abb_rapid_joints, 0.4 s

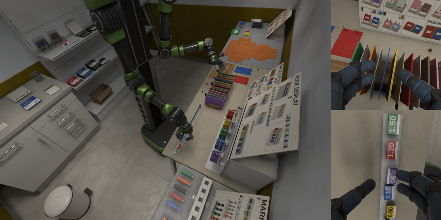R joints 1 1 81 11 -50 153, 508 -223 74, -8 -10 -99, -93 -34 11, 31, tips 0 -25 145, 12 24 147, -12 24 147. L joints 46 -17 112 53 -84 48, 430 399 215, 60 22 -77, 34 -94 0, 36, tips 0 27 145, 12 -26 147, -12 -26 147. Torso joints 839. Base. Camera 825 -608 996, -49 41 -77, 74 66 -12
T_ROB_R: MoveAbsJ [0.7,1.2,81.0,11.5,-50.0,152.9], vmax, fine, tool0;
T_ROB_R: g_MoveTo 31.5;
T_ROB_R: Set_thumb [0.0,-24.6,145.4];
T_ROB_R: Set_index [11.5,23.9,146.5];
T_ROB_R: Set_middle [-11.5,23.9,146.6];
T_ROB_L: MoveAbsJ [46.0,-16.8,112.3,52.9,-84.2,48.4], vmax, fine, tool0;
T_ROB_L: g_MoveTo 35.7;
T_ROB_L: Set_thumb [0.0,27.1,145.3];
T_ROB_L: Set_index [11.5,-25.7,146.6];
T_ROB_L: Set_middle [-11.5,-25.7,146.9];
Set_torso [839.4];
Set_base [0.0,0.0,0.0];

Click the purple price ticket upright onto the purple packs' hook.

T_ROB_R: MoveAbsJ [0.6,2.0,78.8,6.4,-52.7,166.9], vmax, fine, tool0;
T_ROB_R: g_MoveTo 32.1;
T_ROB_R: Set_thumb [0.0,-24.9,145.5];
T_ROB_R: Set_index [11.5,24.5,146.4];
T_ROB_R: Set_middle [-11.5,24.4,146.5];
T_ROB_L: g_MoveTo 36.1;
T_ROB_L: Set_thumb [0.0,27.4,145.3];
T_ROB_L: Set_index [11.5,-25.8,146.5];
T_ROB_L: Set_middle [-11.5,-25.6,147.0];
Set_base [0.1,-0.1,0.0];
